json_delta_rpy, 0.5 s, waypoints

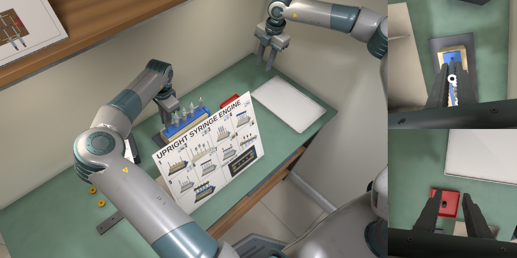R 719 -325 220, 0 0 -100, -98 -18 0, 38. L 703 137 151, 0 0 -100, 98 19 0, 12. Base. Camera 138 333 977, 49 -27 -83, -49 -87 0

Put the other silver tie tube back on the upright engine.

{"right": {"position": {"x": -0.1, "y": 0.1, "z": 0.0}}, "left": {"position": {"x": -0.2, "y": 0.1, "z": -38.7}, "rotation": {"roll": -0.1, "pitch": -0.1, "yaw": 0.0}, "grip": 0.06}, "base": {"forward": 0.1, "left": -0.1, "turn_left": 0.0}}
